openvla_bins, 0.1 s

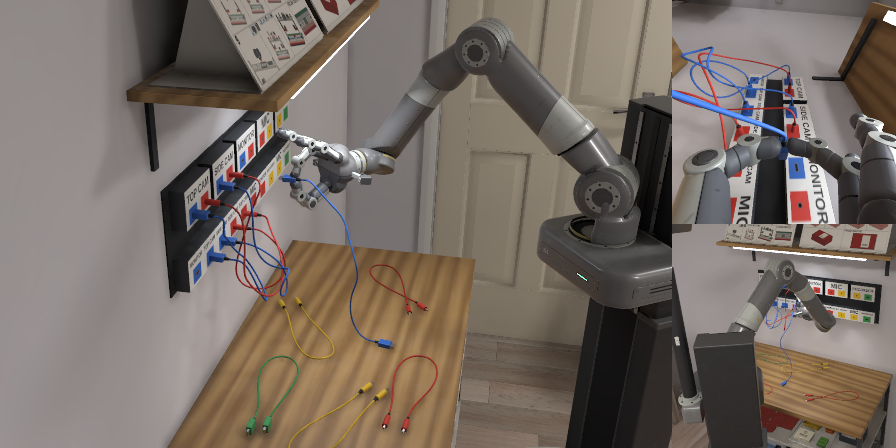R -94 -97 1760, -71 24 -66, 4 -93 -37, 5, tips 0 -15 157, 30 95 177, 0 13 160, -30 100 175. Base. Camera 1852, 1 -91 -42

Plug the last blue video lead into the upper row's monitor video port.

122 127 129 128 128 128 0 128 128 128 128 128 128 128 128 128 128 128 128 128 128 128
